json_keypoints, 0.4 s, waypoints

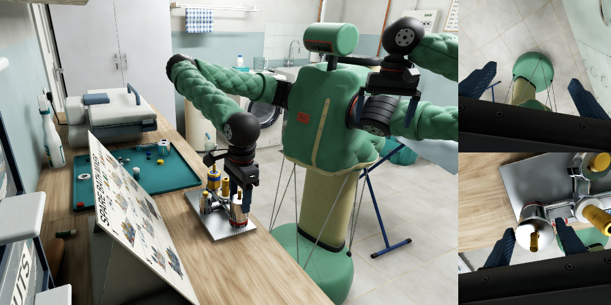R 747 162 942, 0 0 -100, -29 -96 0, 61. L 416 362 1157, -1 0 -100, 50 -86 0, 110. Base. Camera 1226 622 1384, -63 -66 -41, -73 68 2
{"right": {"points": [746.7, 162.3, 1061.6, 758.5, 201.1, 941.6, 734.6, 123.5, 941.6]}, "left": {"points": [416.8, 361.8, 1276.7, 448.7, 305.4, 1156.5, 383.4, 417.8, 1156.8]}, "base": [0.0, 0.0, 0.000]}

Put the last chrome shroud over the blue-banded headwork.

{"right": {"points": [746.2, 161.6, 1075.8, 758.0, 200.6, 955.8, 734.1, 123.0, 955.8]}, "left": {"points": [416.9, 361.5, 1276.7, 448.8, 305.3, 1156.5, 383.4, 417.7, 1156.9]}}
